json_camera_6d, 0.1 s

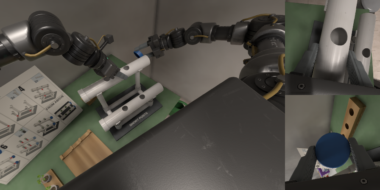R -15 -224 692, -90 23 36, 43 43 79, 56. L -93 -94 561, 47 20 86, 62 62 -49, 48. Base. Head -33 59. Camera 662, 0 -52 -85
{"right": {"position": [-0.015, -0.224, 0.692], "rotation": [-0.028, -0.870, 0.493, 0.430, 0.435, 0.792], "gripper": 0.056}, "left": {"position": [-0.093, -0.094, 0.561], "rotation": [0.629, -0.758, -0.172, 0.615, 0.621, -0.486], "gripper": 0.048}, "base": [0.000, 0.000, 0.000], "head": [-0.571, 1.024]}

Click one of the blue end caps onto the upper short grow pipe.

{"right": {"position": [0.024, -0.214, 0.665], "rotation": [0.021, -0.787, 0.616, 0.347, 0.583, 0.734], "gripper": 0.046}, "left": {"position": [-0.092, -0.093, 0.561], "rotation": [0.630, -0.758, -0.169, 0.615, 0.620, -0.487], "gripper": 0.039}, "base": [0.000, 0.000, 0.000], "head": [-0.571, 1.024]}
